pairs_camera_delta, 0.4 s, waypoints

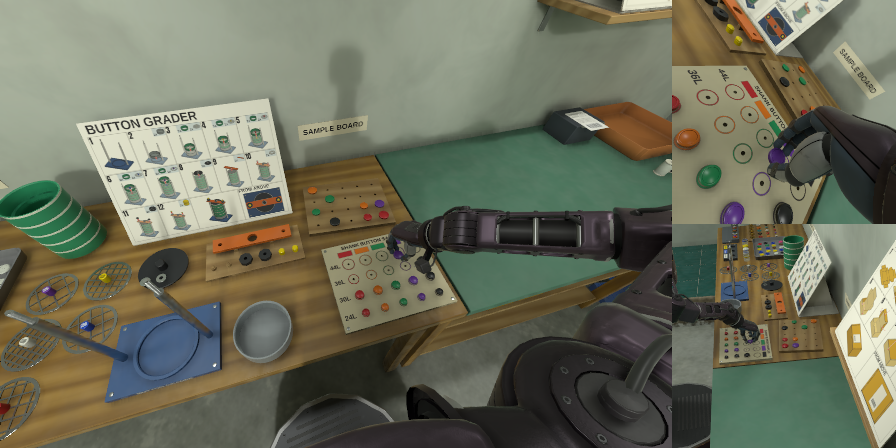R 149 69 633, 0 63 78, -59 -63 51, 17, tips 12 24 105, 20 54 106, 5 54 106, -9 34 49, -18 34 44. Base. Head -20 51. Camera 582, 0 -63 -78

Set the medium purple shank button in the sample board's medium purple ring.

position x=+21 y=+17 z=+0 rotation rx=-0.4 ry=-0.3 rz=-0.1 grip=-15 thumb thumb_x=+1 thumb_y=+9 thumb_z=-2 index index_x=-1 index_y=-5 index_z=-1 middle middle_x=+0 middle_y=-4 middle_z=-2 ring ring_x=+0 ring_y=+0 ring_z=+0 little little_x=+0 little_y=+0 little_z=+0 | head pan=+0.1 tilt=+0.0
